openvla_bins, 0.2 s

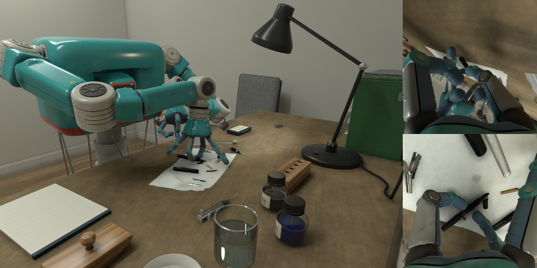R -17 79 771, -7 99 14, -42 10 -90, 15, tips 0 -14 111, 96 0 109, 0 14 111, -96 0 108. L -76 21 844, 12 88 -45, -12 46 88, 6, tips 0 0 123, 20 0 91, 0 -19 91, -19 0 91. Camera 315, -1 -95 -31

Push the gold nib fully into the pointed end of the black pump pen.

128 128 128 128 128 128 22 128 132 128 128 128 128 128 125 128 128 128 128 128 128 128 128 128 128 12 128 128 128 128 128 128 128 128 128 128 128 128
